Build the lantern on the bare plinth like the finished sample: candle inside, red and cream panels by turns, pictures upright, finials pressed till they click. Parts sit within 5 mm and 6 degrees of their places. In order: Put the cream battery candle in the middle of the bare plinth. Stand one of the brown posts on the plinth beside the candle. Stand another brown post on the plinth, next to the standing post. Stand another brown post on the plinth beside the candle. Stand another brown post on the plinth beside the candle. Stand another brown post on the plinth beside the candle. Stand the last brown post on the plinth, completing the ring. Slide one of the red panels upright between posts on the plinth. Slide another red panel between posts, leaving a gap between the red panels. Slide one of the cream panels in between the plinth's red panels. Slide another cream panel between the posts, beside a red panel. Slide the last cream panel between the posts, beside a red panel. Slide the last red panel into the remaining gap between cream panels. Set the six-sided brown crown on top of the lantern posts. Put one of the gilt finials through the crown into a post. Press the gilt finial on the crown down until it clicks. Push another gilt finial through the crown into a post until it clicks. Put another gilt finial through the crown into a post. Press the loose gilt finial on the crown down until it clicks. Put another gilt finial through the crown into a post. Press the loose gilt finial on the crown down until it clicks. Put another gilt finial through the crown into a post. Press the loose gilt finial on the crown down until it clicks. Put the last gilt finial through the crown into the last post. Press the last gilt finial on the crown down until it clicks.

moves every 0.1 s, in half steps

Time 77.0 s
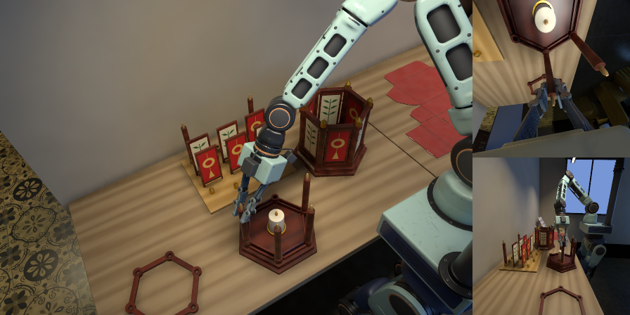C549 R486697374462586467566500425018e572573413

R500510500
R500510500
R500508500
R500508500
R500510500
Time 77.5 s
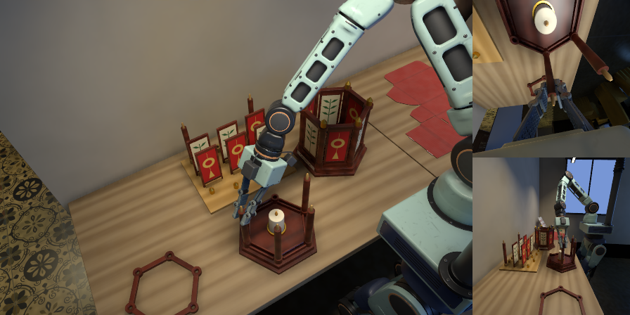C549 R486700374462586467566500425018e571575413

R500512500
R500510500
hold
R500500500
hold
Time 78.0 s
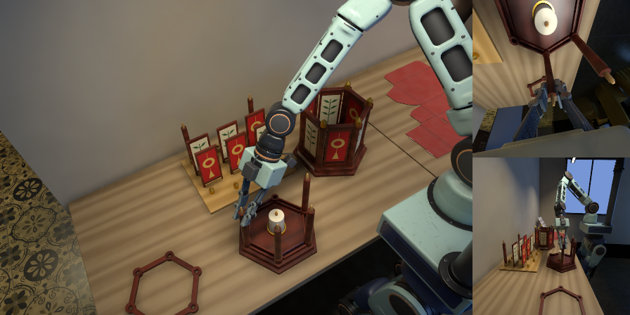C549 R486701374462586467566500425018e570575414

hold
hold
hold
hold
R500500500500500500510
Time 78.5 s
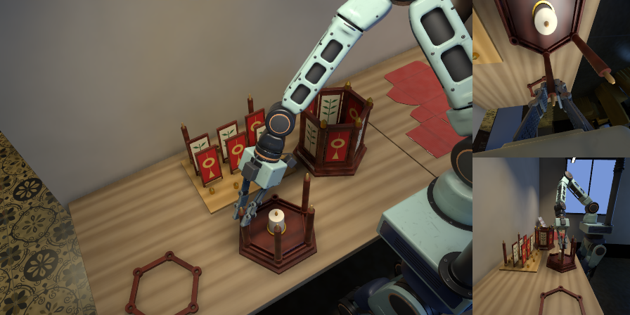C549 R486701374462586467566500425018e570575414

hold
hold
hold
hold
hold
